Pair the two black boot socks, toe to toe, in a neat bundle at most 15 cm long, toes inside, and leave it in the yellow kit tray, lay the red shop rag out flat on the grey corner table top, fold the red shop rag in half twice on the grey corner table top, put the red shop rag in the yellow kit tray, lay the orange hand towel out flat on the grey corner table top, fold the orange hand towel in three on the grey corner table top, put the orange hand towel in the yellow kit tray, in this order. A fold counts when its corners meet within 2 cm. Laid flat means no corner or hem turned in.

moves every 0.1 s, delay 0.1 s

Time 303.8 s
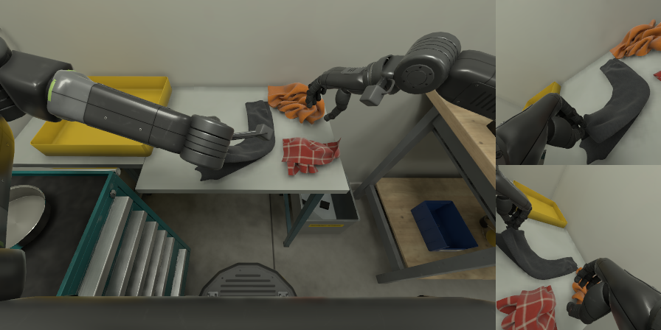C557 R547593352488598513434483573039t515520624i521574625m504573625r488574622l473576609e628551277 L480611333494599512523513404000t512460624i522450625m504453625r488453622l472451610e414542309 E500555

L486521497496501501500e488508496
L488520498497501501500e492506497
L489520498497501500500
L489520497497501501500
L490517497497500501500
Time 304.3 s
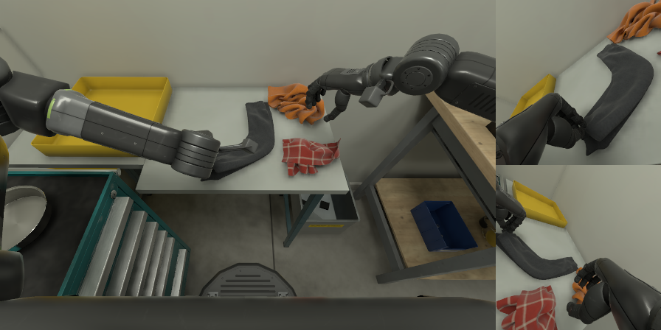C557 R547594352488598513434483573039t515520624i521574625m504573625r488574622l473576609e628552278 L474622332493600506521508403000t512460624i522450625m504453625r488453622l472451610e409547307 E500555

L492513497
L494509498499500500500
hold
hold
hold
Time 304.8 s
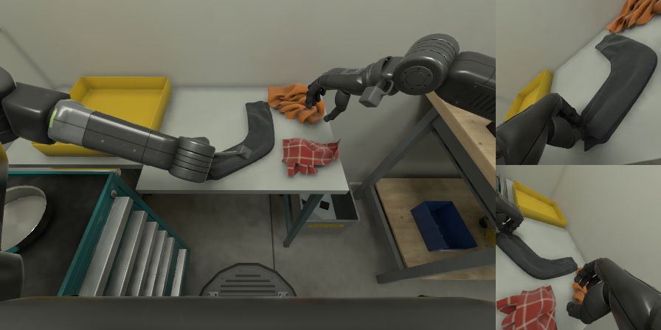C557 R547594352489599513434483573039t515520624i521574625m504573625r488574622l473576609e628552278 L471627332492600504521505402000t512460624i522450625m504453625r488453622l472451610e407550306 E500555

L500501498t504487496i498510496m500502499r500499500
L500503497t504495498i499502499m499494500r499493501l499494501
L500504496t503510500i500486501m499482501r499480502l498482501
L500503496t503522501i500477500m500475501r499472502l499475500
L500502497t502523501i499478500m500483500r500480499l501482499
Lt500514500i500485499m500487500r501491498l501491499
